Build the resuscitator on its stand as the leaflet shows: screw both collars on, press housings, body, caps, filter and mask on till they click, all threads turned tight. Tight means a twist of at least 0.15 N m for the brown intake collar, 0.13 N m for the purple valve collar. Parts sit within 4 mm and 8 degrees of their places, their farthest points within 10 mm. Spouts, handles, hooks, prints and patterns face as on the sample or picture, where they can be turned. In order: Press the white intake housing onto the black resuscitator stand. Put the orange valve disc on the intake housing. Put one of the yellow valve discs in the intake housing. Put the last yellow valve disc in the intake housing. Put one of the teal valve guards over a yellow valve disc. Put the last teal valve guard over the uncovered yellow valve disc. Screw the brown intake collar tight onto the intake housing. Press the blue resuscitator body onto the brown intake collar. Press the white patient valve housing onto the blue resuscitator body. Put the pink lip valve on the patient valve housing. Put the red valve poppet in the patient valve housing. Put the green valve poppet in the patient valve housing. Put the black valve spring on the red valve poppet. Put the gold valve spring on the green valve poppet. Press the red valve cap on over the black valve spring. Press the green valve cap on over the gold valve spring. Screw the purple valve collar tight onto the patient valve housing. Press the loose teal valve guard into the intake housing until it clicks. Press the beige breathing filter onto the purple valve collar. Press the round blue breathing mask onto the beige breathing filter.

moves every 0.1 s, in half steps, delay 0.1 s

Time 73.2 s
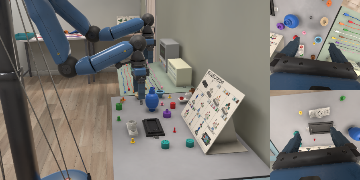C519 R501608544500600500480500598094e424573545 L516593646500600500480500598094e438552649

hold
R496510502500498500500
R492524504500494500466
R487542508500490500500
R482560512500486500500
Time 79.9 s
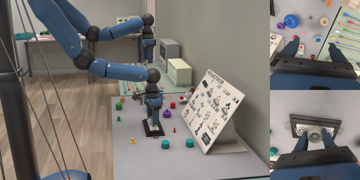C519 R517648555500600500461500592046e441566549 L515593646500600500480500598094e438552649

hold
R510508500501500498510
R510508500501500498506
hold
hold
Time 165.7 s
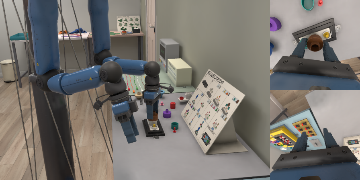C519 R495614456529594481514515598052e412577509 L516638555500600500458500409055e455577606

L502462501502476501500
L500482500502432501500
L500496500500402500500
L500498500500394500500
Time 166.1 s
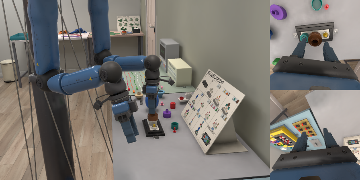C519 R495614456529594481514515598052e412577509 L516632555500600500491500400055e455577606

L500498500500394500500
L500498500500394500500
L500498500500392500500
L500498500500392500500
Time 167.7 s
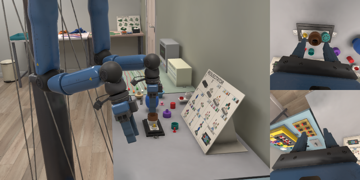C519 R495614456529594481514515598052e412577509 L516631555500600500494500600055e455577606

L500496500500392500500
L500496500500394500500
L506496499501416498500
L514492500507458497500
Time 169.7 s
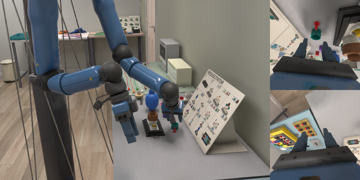C519 R495614456529594481514515598052e412577509 L543644553518582555405501530047e482568576

hold
hold
L500516500
L502532501
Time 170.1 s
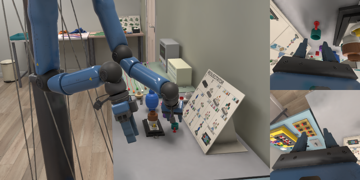C519 R495614456529594481514515598052e412577509 L543644553518582555405501530047e482568576

L502538501499502502500
L500534500
L500520500500500500500
L501508498
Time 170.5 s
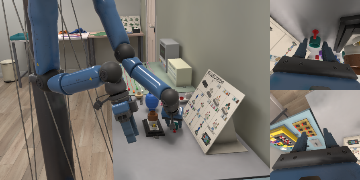C519 R495614456529594481514515598052e412577509 L543652553518582554405500531047e485566573

hold
hold
L500498500500500500494
hold
L500500500
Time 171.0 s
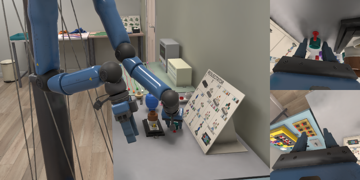C519 R495614456529594481514515598052e412577509 L543652553518582555405500531047e486565572

hold
L500500500500500500494
hold
L499498502500500500494
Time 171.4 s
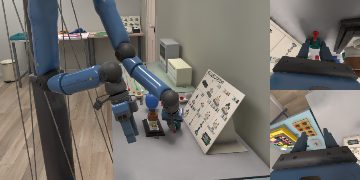C519 R495614456529594481514515598052e412577509 L543653553518582555405500531035e486565572

hold
L500500500500500500494
hold
hold
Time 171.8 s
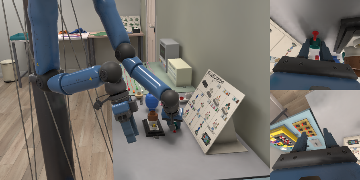C519 R495614456529594481514515598052e412577509 L543652553518582555405500531034e486565572

hold
L500482500
L498464499497500501500
L492460490491500503500
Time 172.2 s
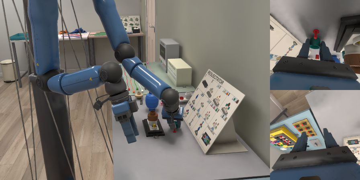C519 R495614456529594481514515598052e412577509 L543650553518582554405500531034e485565573

L488464482484502509500
L483472472475502512500
L480482465468500515500
L481488463468502515500
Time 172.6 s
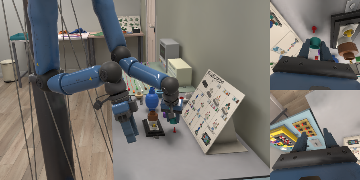C519 R495614456529594481514515598052e412577509 L540643548512591540405499532034e480569579

L481490463468502515500
L480492465465502515500
L480492465465502515500
L482494466467502514500
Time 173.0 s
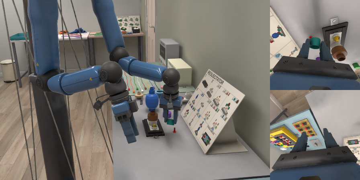C519 R495614456529594481514515598052e412577509 L536640540502599516406496534034e478572584

L482494466467502514500
L482494466465502515500
L482496466465502515500
L484498467465500512500
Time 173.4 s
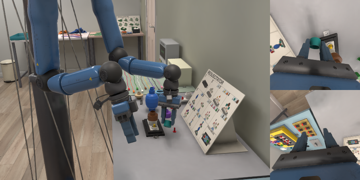C519 R495614456529594481514515598052e412577509 L532639532491599490407495537034e476573588

L482500466465500512500
L482502466467502514500
L484502467467502514500
L482502469465502512500
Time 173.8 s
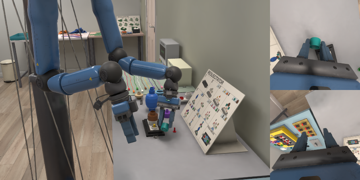C519 R495614456529594481514515598052e412577509 L528639524481592465408496539034e475574591

L482504469465502512500
L484506467465502512500
L484506467466502511500
L482508469466500511500
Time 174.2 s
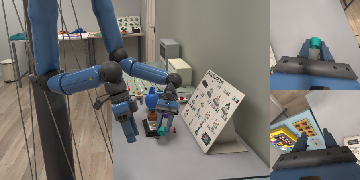C519 R495614456529594481514515598052e412577509 L524641517472577442409497542034e476574592

L482512469466500511500
L486526474473502511500
L490538483483502508500
L496540492492500502500
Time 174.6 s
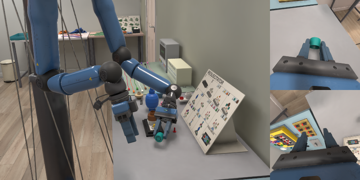C519 R495614456529594481514515598052e412577509 L521645511465559427410500543034e480572591

L498536499
L499520502
L499506502500500500500
hold
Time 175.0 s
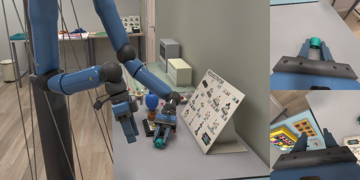C519 R495614456529594481514515598052e412577509 L520651510465557426409500542034e486570587

hold
L500500500500500500514
hold
hold
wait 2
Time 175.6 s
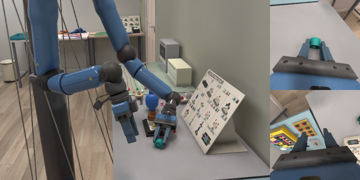C519 R495614456529594481514515598052e412577509 L521651510466557426409500542034e486569587

hold
L499498502
L503494507
L505488513
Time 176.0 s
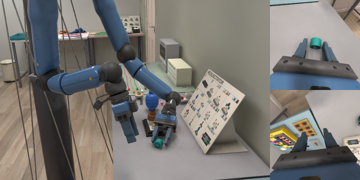C519 R495614456529594481514515598052e412577509 L520651510466557426409500542048e486570587

L507478514
L505468513
L503464509
L501468503
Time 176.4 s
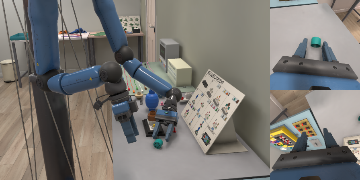C519 R495614456529594481514515598052e412577509 L522647513466557426409500542048e482571591

L500480500
hold
hold
hold
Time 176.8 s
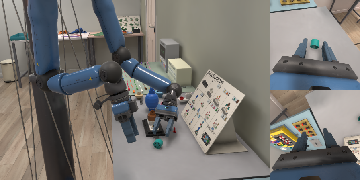C519 R495614456529594481514515598052e412577509 L522642514466557426409500542048e480573592

R503504509502494501500 L497494512505498496500
R508512520503486502500 L493486529510498492500
R513518531504480505500 L487480547516498487500
R516520540506474506500 L484476559518496483500
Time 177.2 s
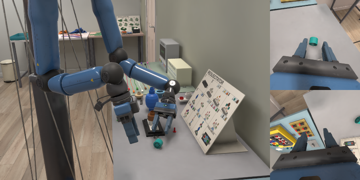C519 R496616459529595485507514599052e413577509 L521640518469563429409502541048e475574595

R519524547507468504500 L481472571521496480500
R521528551508466503495 L481472581525496478500
R525530553511464502500 L482476584526494476500
R525528553511464502500 L482478587527494475500
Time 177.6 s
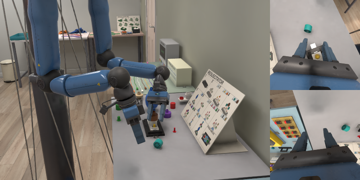C519 R501622469528596497482508598052e414577508 L517634535483578440408510539048e458577604

R523528552509464501500 L484480588527496475500
R523528552510464500500 L484484588526496476500
R523526552511464498500 L485484589526494476500
R522526553509464497500 L488482589528494476500
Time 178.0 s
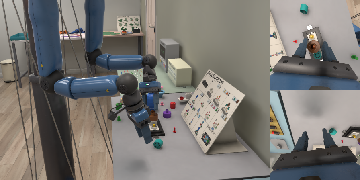C519 R506629481526596512455501590047e417577505 L513630555501590457410519538048e442576612

R525528553509466494500 L490480590528496476500
R525528553509466494500 L490480590527496475500
R522528553512464493500 L489480587524494475500
R523528552512466493500 L492482579522494479500
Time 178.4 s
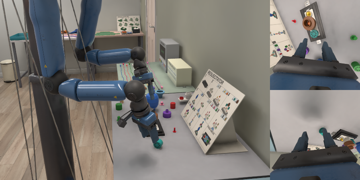C519 R512635493524594525433497574047e421577504 L511625575520595476412529539048e426572618

R523526552511466491500 L494486566520496482500
R522522549510466490500 L496490548516498487500
R518518541510470490500 L498494525
R516514533507476490500
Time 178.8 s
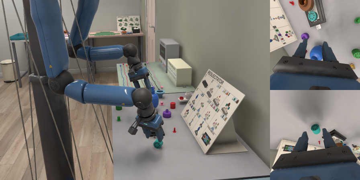C519 R516641504522590539416497554047e426577502 L509622588532594489415534540048e415567619

R509516526506482492500 L500500500501500498500
R506514516503488495500
R503508507
hold
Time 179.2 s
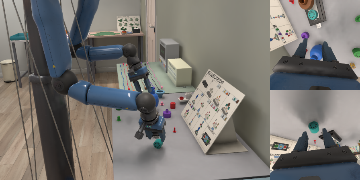C519 R519644509521587545410500543047e430577502 L509622588533594490415534541048e414567620

R500500500501500498500
hold
hold
R503516499
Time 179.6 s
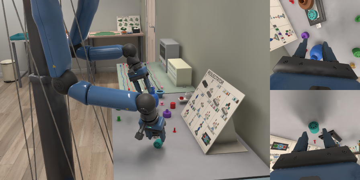C519 R519644509522587545409500542047e430577501 L509622588533594490415534541048e414567620

R503532499
R502536501501498503500
R502532501
R501520498500500500500
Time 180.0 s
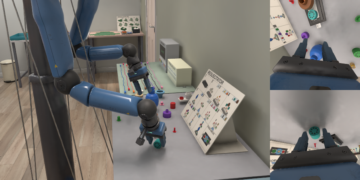C519 R519651509520587546409499542047e432576501 L509622588533594490415534541048e414567620

R498508499
R500502500 L499500502
hold
L500500500
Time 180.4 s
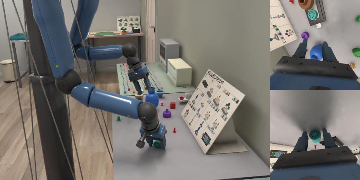C519 R519653509521587546409499542047e434576501 L509622588533594490415534541048e414567620

R500498500500500500494
hold
hold
R500500500500500500494
hold
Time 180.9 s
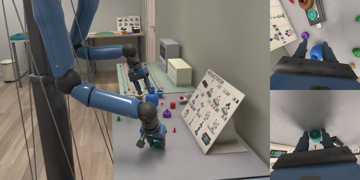C519 R519653509520587546409499542037e434576501 L509622588533594490415534541048e414567620

R500500500500500500494
hold
R500500500500500500494
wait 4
R500482500
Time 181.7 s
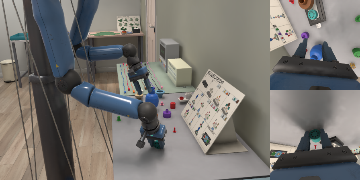C519 R519653509521587546409499542034e434576501 L509622588533594490415534541048e414567620

R498464499498500499500
R495462497492496494500
R493468493484492492500
R491480492476490489500
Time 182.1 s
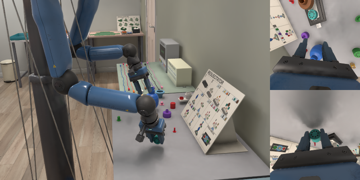C519 R519646509522588542408504540034e430577501 L509622588533594490415534541048e414567620

R491490489470488487500
R492494487470486487500
R492496487470486487500
R491496489467486488500
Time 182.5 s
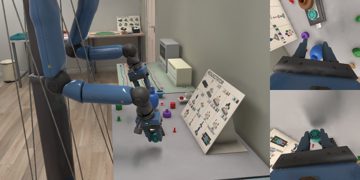C519 R517644506528593524406521528034e423577503 L509622588533594490415534541048e414567620

R492496490468486490500
R493496488468484490500
R493498488468484490500
R495498489467486492500
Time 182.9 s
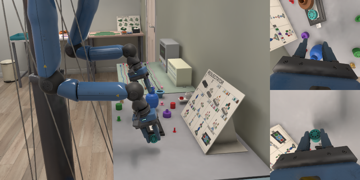C519 R515643503534594504406533510034e417577504 L509622588533594490415534541048e414567620

R493498488467486495500
R495498489467486495500
R494498491467486495500
R494498491467486495500
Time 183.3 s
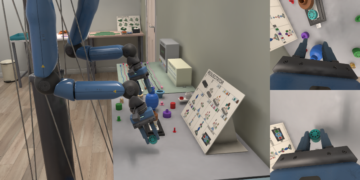C519 R514643501539591484408538491034e413577503 L509622588533594490415534541048e414567620

R497500491466488496500
R497500491465488498500
R497500491465488498500
R497500491467488499500
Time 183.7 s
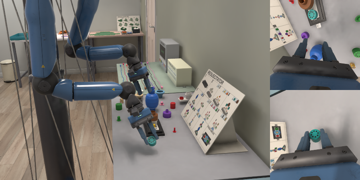C519 R513642499543583465411535472034e411577501 L509622588533594490415534541048e414567620

R496500492466488501500
R497500493466488501500
R497500493466490504500
R496498492466492504500
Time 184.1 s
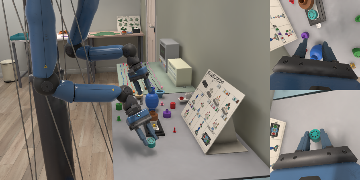C519 R512643497547572449414524455034e413577501 L509622588533594490415534541048e414567620

R494498491466492504500
R494500491465492505500
R496504492466492504500
R496518495473494504500
